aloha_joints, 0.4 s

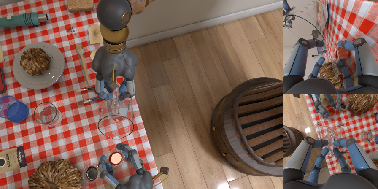R joints 43 84 -71 78 94 -86 96, 841 -226 201, 16 39 -91, 50 -82 -27, 26, tips 0 -23 177, 23 3 177, 2 23 177, -21 -2 176. L joints 28 86 -114 67 7 30 121, 905 -43 65, 31 -89 -34, -75 -1 -66, 71, tips 0 45 179, 45 0 178, 0 -45 177, -48 -1 178. Torso joints 162. Camera 850 26 970, -11 -28 -96, -96 29 2
[0.485, 1.497, -1.991, 1.172, 0.130, 0.516, 2.113, 0.36, 0.000, 0.045, 0.179, 0.045, 0.000, 0.178, 0.000, -0.045, 0.177, -0.048, -0.001, 0.178, 0.747, 1.467, -1.237, 1.365, 1.634, -1.509, 1.671, 0.13, 0.000, -0.023, 0.177, 0.023, 0.003, 0.177, 0.002, 0.023, 0.177, -0.021, -0.002, 0.176, 0.162]

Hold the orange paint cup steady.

[0.458, 1.484, -2.002, 1.098, 0.118, 0.609, 2.108, 0.36, 0.000, 0.044, 0.178, 0.045, 0.000, 0.178, 0.000, -0.045, 0.177, -0.045, 0.000, 0.178, 0.653, 1.501, -1.257, 1.254, 1.632, -1.560, 1.622, 0.06, 0.002, -0.006, 0.166, 0.001, -0.013, 0.163, -0.013, 0.003, 0.165, -0.004, 0.013, 0.166, 0.162]
